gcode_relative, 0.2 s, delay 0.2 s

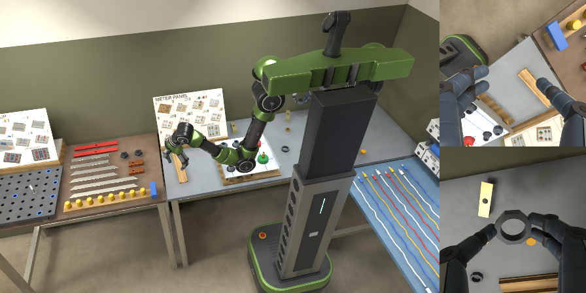R 638 -234 156, 5 -2 -100, -7 -100 2, 40, tips 0 -29 144, 12 28 146, -12 29 146. L 151 635 261, 0 0 -100, 67 74 0, 64, tips 0 41 145, 12 -40 146, -12 -40 146. Base. Camera -1006 659 1423, 72 -15 -68, -22 -98 -2

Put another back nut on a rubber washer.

T1 G91 G1 X-14.6 Y55.9 Z0.6 A-0.2 B-0.6 C7.2 S24.8
T2 G91 G1 X0.0 Y0.0 Z0.0 A-0.1 B0.0 C0.0 S64.0
